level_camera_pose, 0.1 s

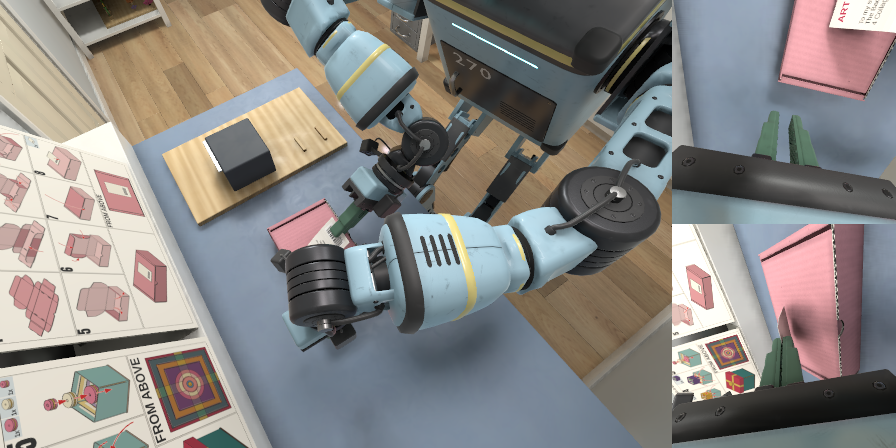R -28 562 286, -67 62 -41, 54 78 31, 0. L -37 565 117, 1 100 1, 86 -1 51, 14. Camera 687, -5 88 47, 100 6 0
R493640322433562459554578531000 L491641279501600501586499551014

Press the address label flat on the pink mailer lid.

R493645321433562459554578531000 L487642291501600501586499550014
